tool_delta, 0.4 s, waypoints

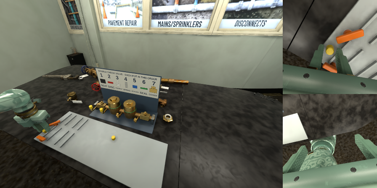R 304 93 94, 1 100 0, 94 0 -35, 110. L -526 472 324, -1 100 -1, 100 1 7, 28. Base. Head 6 36. Camera 501, 0 59 81, 100 0 0

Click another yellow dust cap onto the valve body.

R500500500501499499500 L500500500500500500480 B500499500
